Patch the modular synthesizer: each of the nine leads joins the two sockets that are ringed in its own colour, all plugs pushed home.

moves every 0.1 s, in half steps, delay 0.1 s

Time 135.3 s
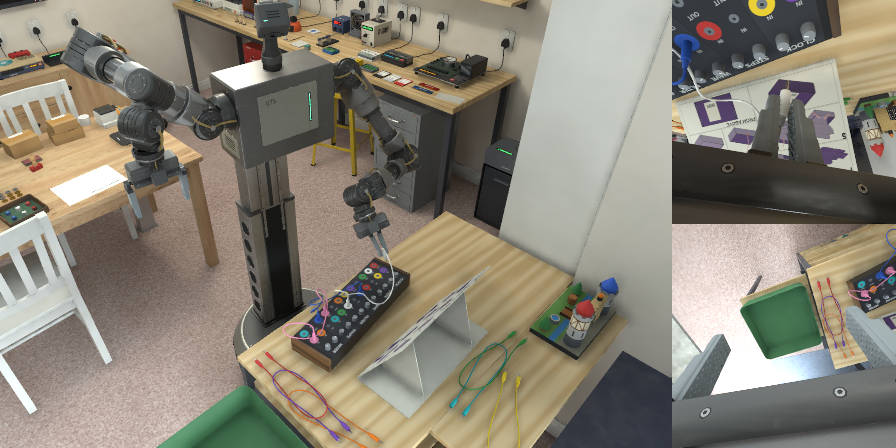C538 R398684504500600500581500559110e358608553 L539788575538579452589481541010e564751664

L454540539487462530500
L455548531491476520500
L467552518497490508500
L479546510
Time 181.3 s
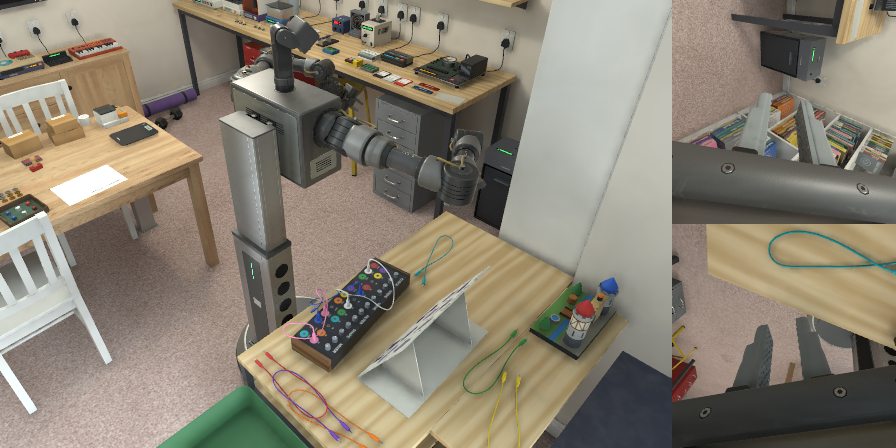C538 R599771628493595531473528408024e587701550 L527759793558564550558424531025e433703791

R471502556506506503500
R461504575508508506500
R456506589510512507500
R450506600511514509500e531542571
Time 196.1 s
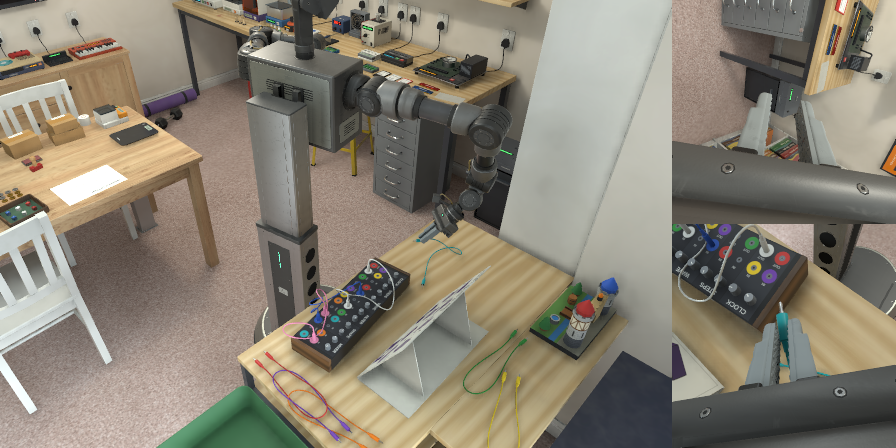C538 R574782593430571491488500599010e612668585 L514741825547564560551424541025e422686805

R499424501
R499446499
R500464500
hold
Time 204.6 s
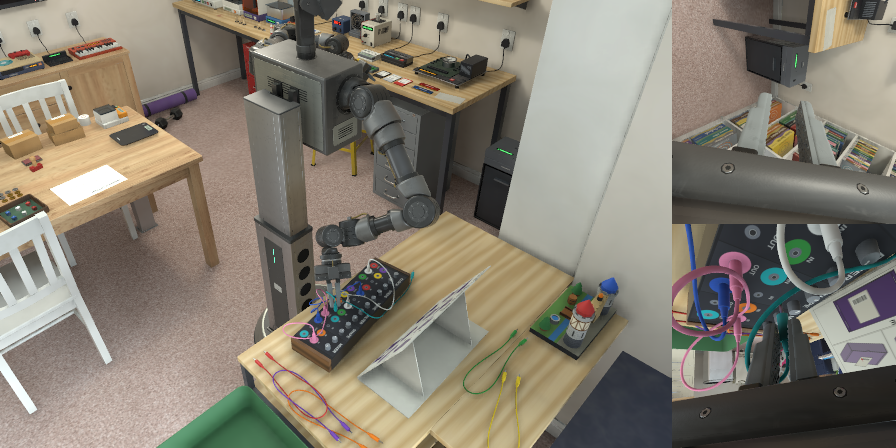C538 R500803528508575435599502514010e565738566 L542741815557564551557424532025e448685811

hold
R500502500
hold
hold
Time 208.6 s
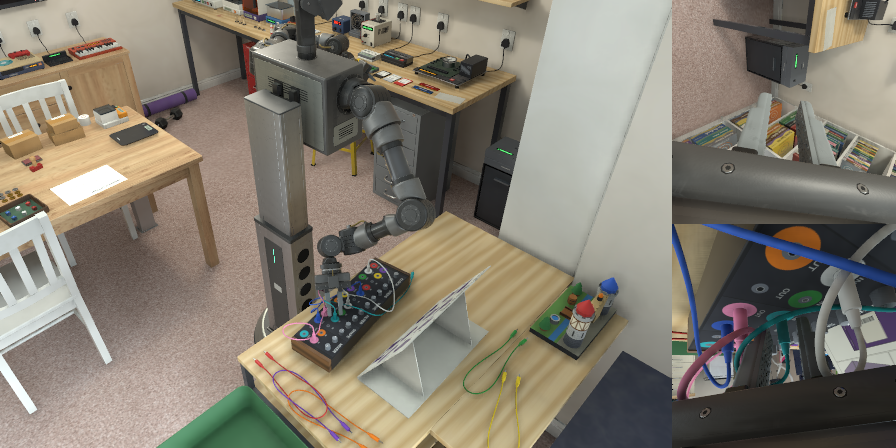C538 R500811529508573432599502513024e562738564 L542741816557564551557424532025e448685811

R497500500
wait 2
R496490510
R494478520
R491466534
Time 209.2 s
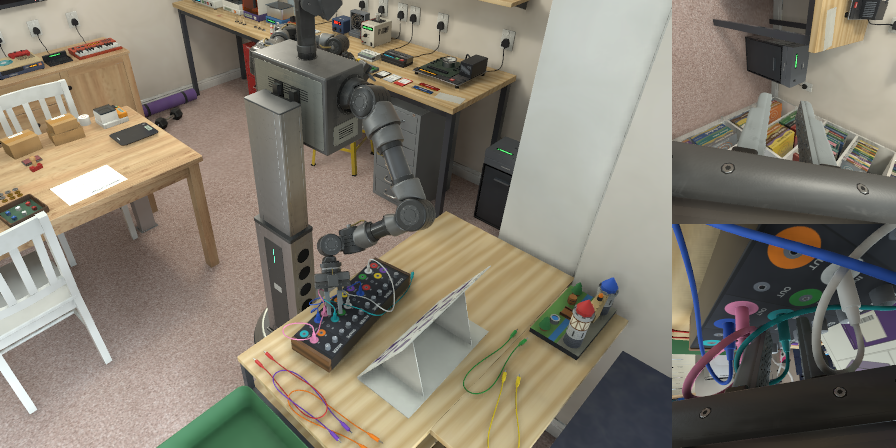C538 R499809530507573432599502513025e560736561 L543741815557564551557424532025e448686811

R493456544
R494448548
R495444549
R498442544
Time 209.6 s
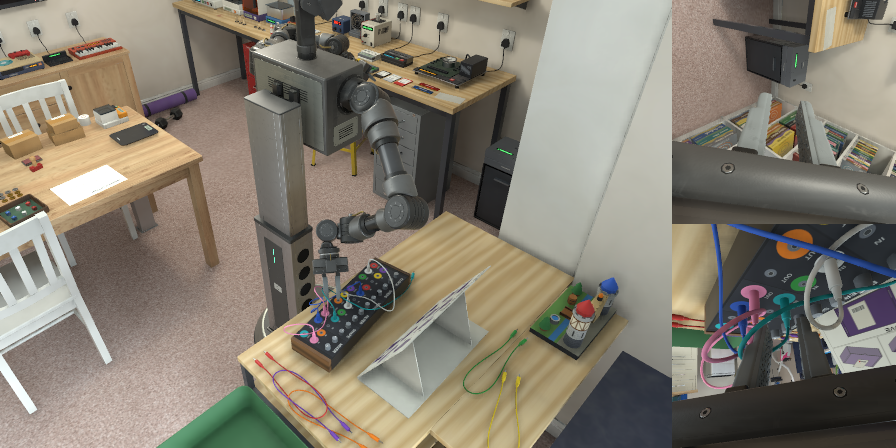C538 R498799539507573432599503513025e550722547 L542741815557564551557424532025e448686811

R500442534
R501454518
R501468504
R500484500
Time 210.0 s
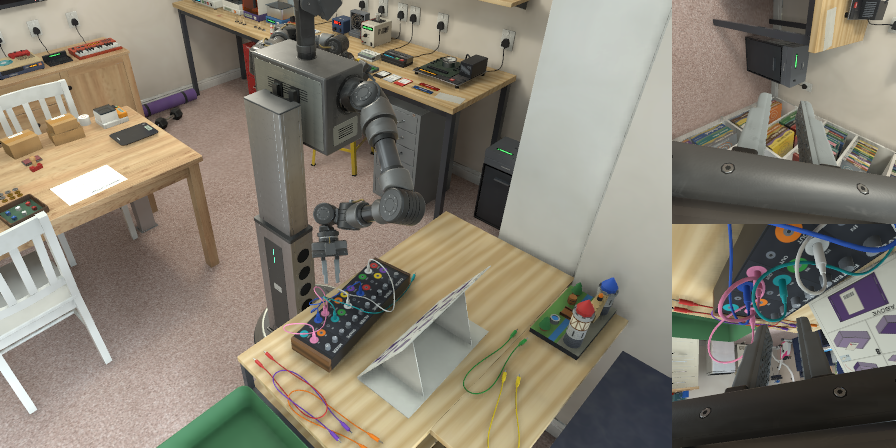C538 R498789544507573432599502513025e549716543 L542741816557564551557424532025e448686811

hold
hold
R500500500
hold
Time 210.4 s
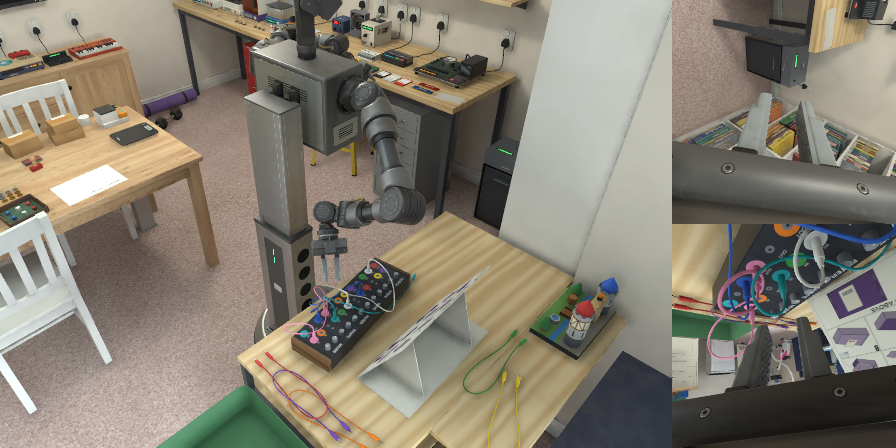C538 R498789544507573432599502513025e549716543 L542741816557564551557424532025e448686811

B503500505
B511500519
L500502503 B522501537
R506498506 B529501549
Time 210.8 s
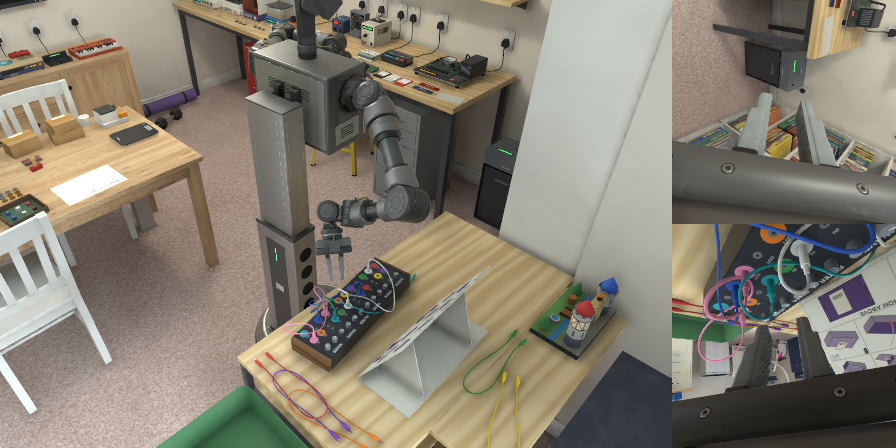C538 R511789550513573433598502521025e559716552 L533740824552564556554424536025e443685813

L501508513 B530501549
B524501539
B514500522
L496490487
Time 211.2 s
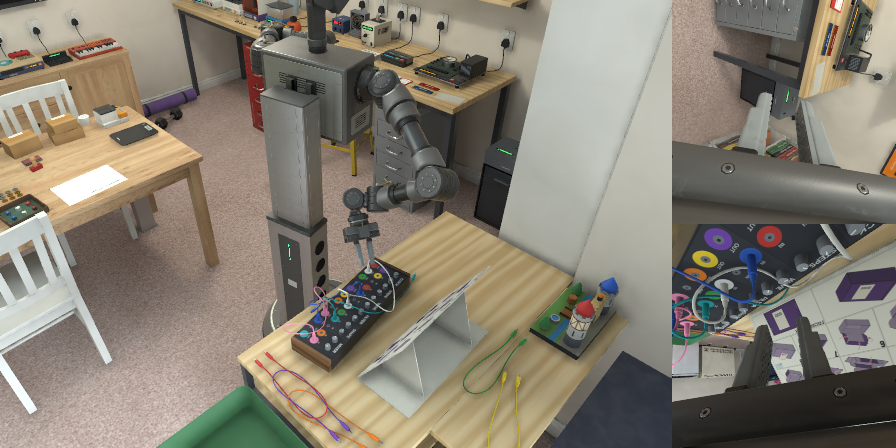C538 R528788564519572434595503530025e578715571 L523742840547565560551425542025e431686817

R493504487 L497490483
L501494490
hold
hold
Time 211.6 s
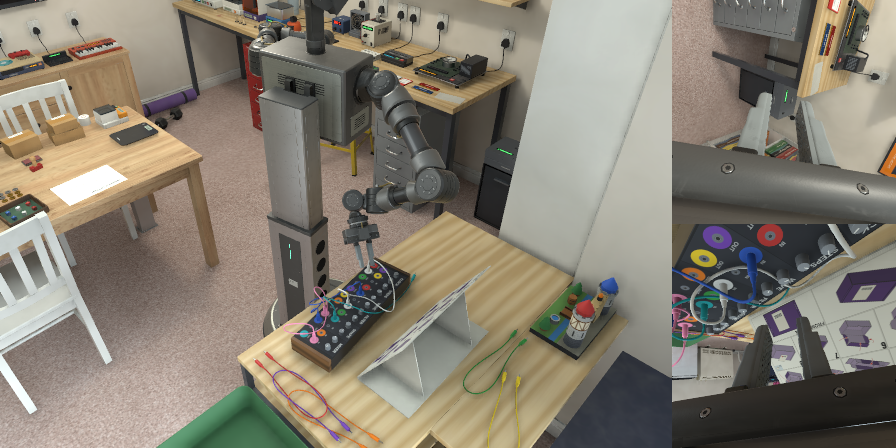C538 R527789561519573434595502530025e577715570 L524740836547564560551424541025e432686817

R500498506
hold
hold
hold
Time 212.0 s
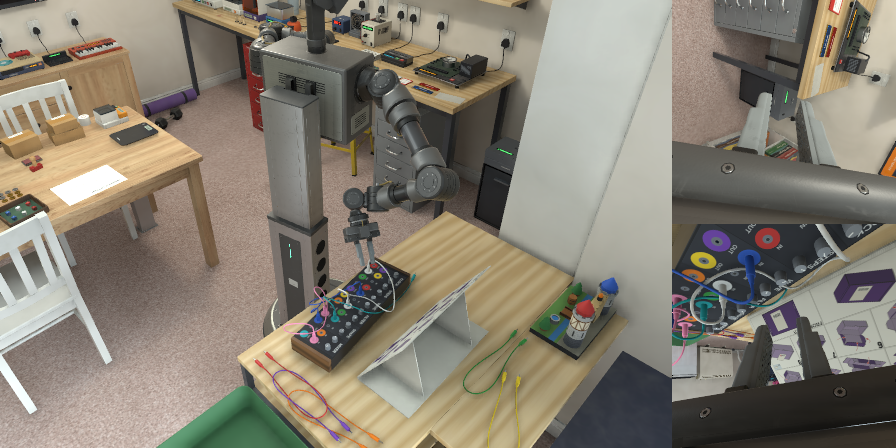C538 R527789562519573434595502530025e577716570 L523741837547564560551424541025e432686817

hold
R510498507500506497500
R517498509501512493500e523488503
R511498503503522489500e530488507
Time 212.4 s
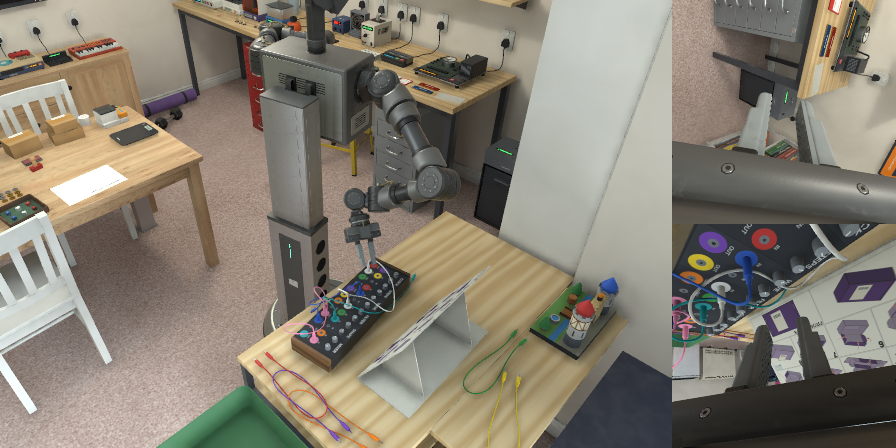C538 R529788563518573434597499525025e579714571 L523741838547564560551424541025e432686817

R503500497503534483500e530490510
R496500493504542479500
R492500491506546475500
R489500491506550472500
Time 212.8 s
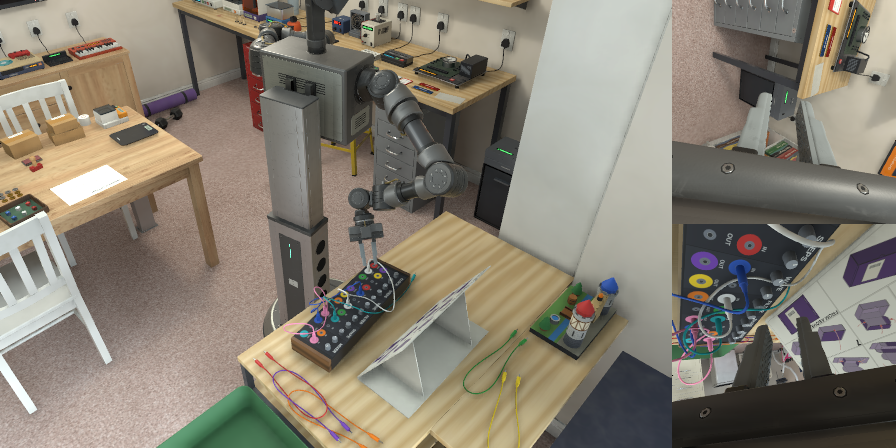C538 R528789562510573432599485498025e584712572 L524741837547564560551424541025e432686817

R490500493504552470500e520484503
R492500494504554470500e525488511
R493500496506554469500e528490512
R496502499507556468500e530492513
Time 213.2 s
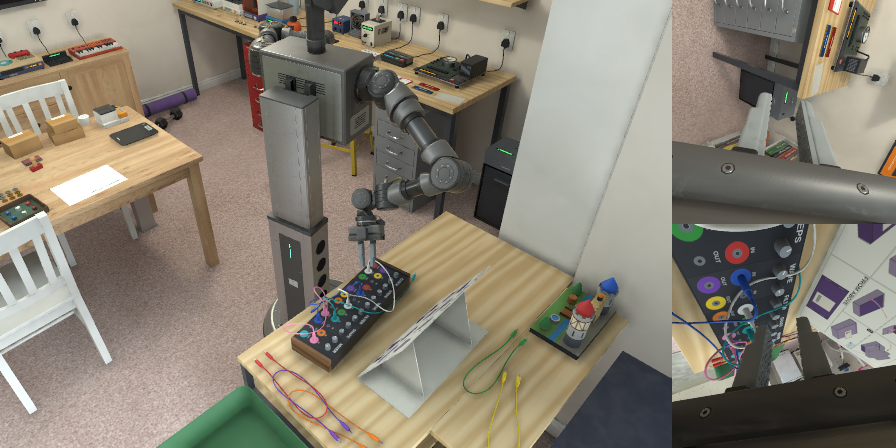C538 R526789561500574433585465461025e589709573 L523741837547564560551424541025e432686817

R497500500506554469500e534500520
R497500503503538477500e532506521
R499500501500520489500e525506520
R500500500500512494500e518508519
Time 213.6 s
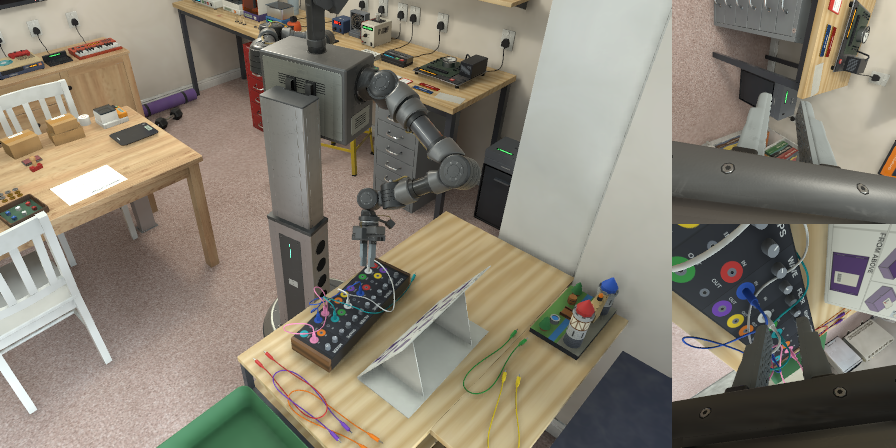C538 R526789561493576436563453438025e595710577 L524741837547564560551424541025e432686817

R501500499500510494500e515512518
R501500501503510494500e518516519
R499502504503510494500e521522524
R491502506501510496500e525534543
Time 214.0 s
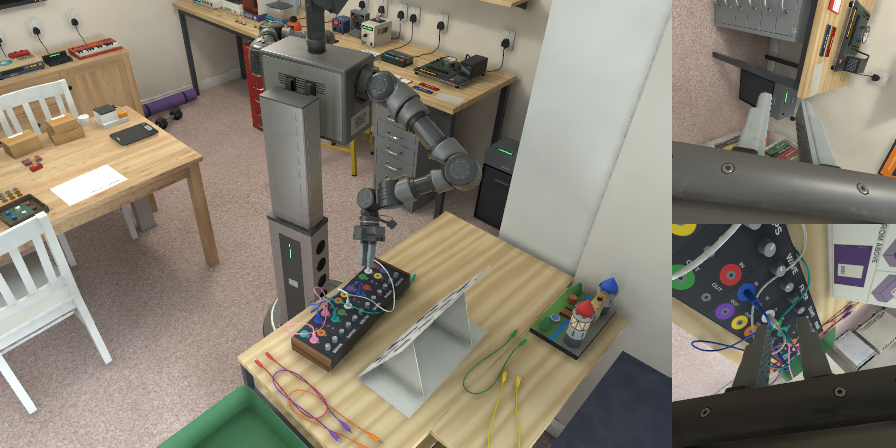C538 R526789561492577437557452433025e598713582 L523741837547564560551424541025e432685817

R496502504501510496500e534546557
R506498500500510494500e534540560
R504496496499510493500e522534548
R503496494500510494500e514530540
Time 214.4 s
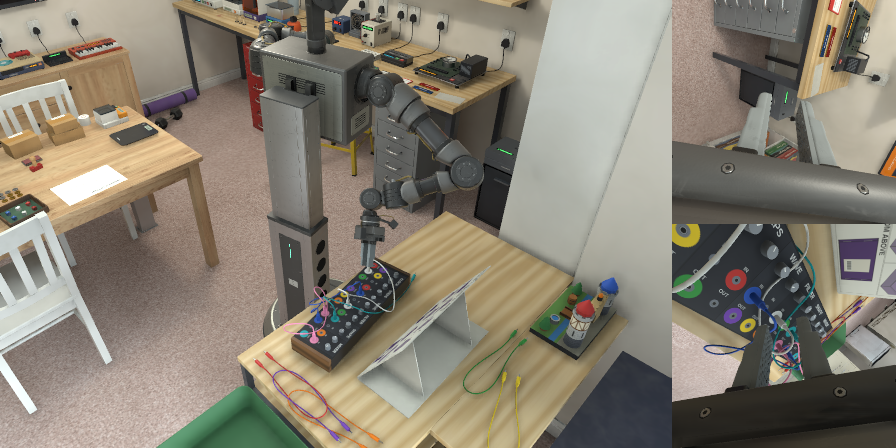C538 R526789562491578439550450429025e605721593 L524741837547564560551424541025e432686817

R501496496500514492500e507526530
R509498497503522486500e500514511
R508500506503528483500e493494487
R510500504504530482500e495474469
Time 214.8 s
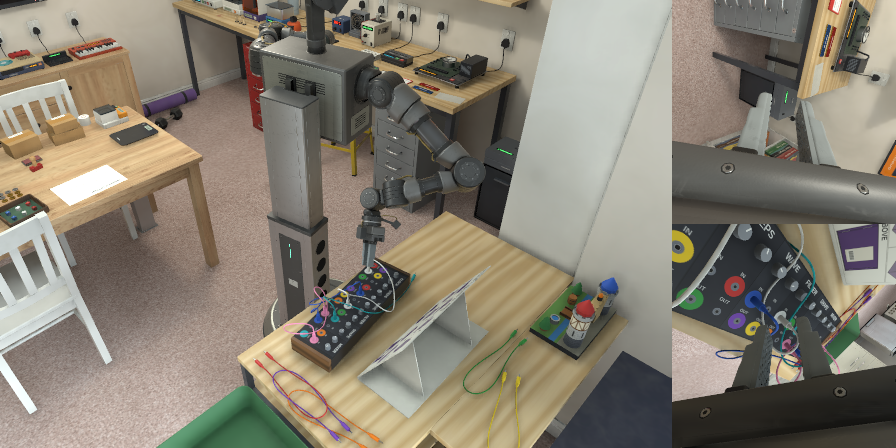C538 R527789562488580441535448422025e605724596 L524741837547564560551424541025e432686817

R513506510506540477500e499452462
R515506513509550472500e503442458
R523506517509556469500e506440463
R528506520510558470500
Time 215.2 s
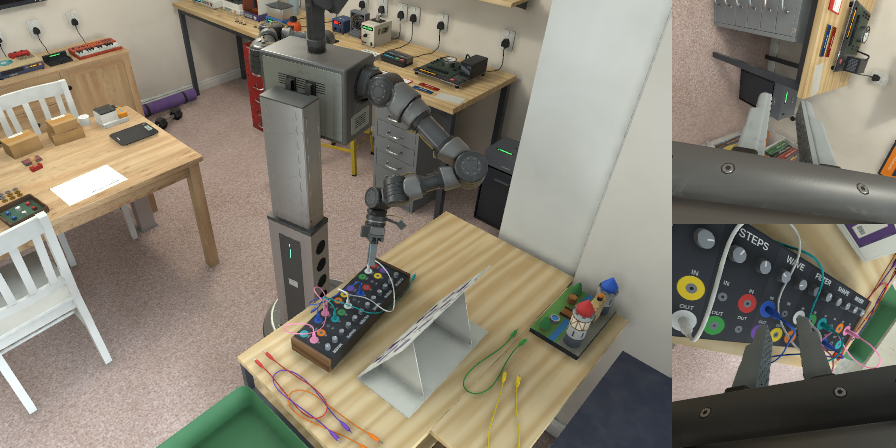C538 R530790565485585450497449414025e605713588 L523741837547564560551424541025e432686817

R532508521512558472500
R535510524512558472500
R537510526513560473500
R539512529516560473500
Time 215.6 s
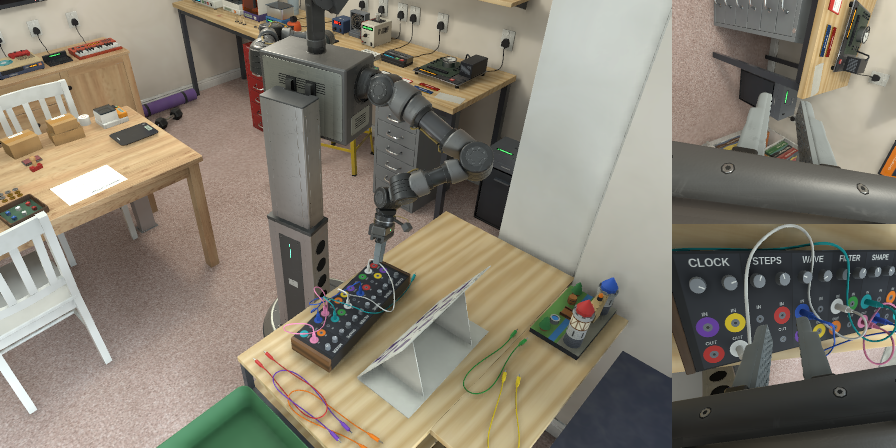C538 R538792570485593466446464424025e609705587 L524741837547564560551424541025e432686817

R544516530517560475500
R546518530517558477500
R551520531519560479500
R554522534521560482500
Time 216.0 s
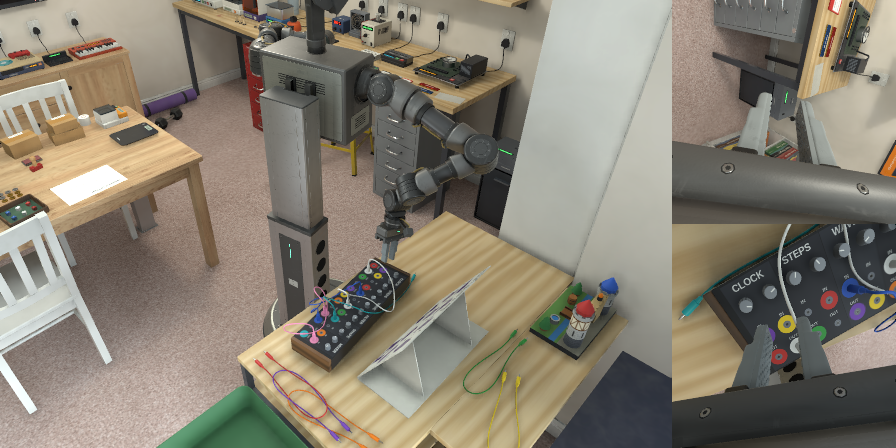C538 R547795576489598482417481448025e611699588 L523741837547564560551424541025e432686817

R554524534523558483500
R555526536526558483500
R553528537528558486500
R553530537530558490500
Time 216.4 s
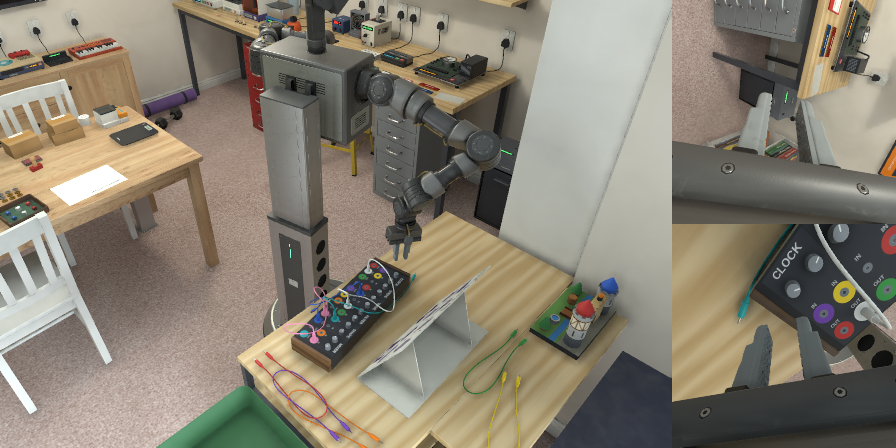C538 R558801584497600503401498485025e612698588 L523741837547564560551424541025e432686817

R553534537531554495500
R551538534530548496500
R538546524523532497500e489536503
R523556517513520499500
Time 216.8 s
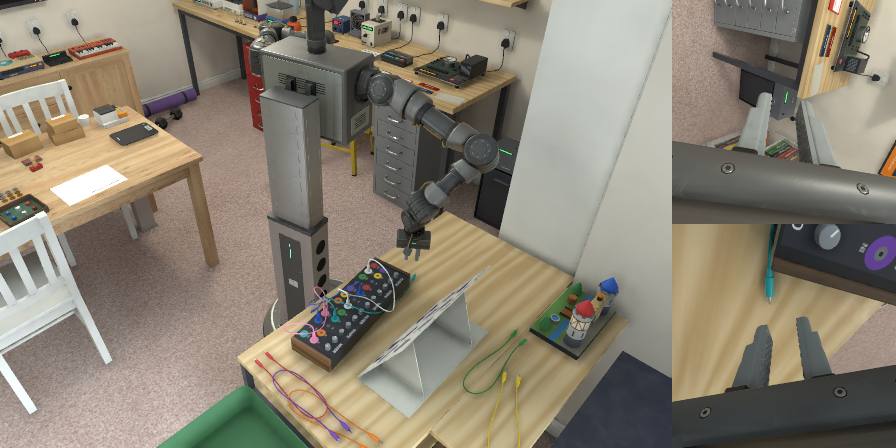C538 R568809590504597523402500518025e610702588 L524741837547564560551424541025e432686817

R511552509
R504538501501502499500
R500520500
R500508500
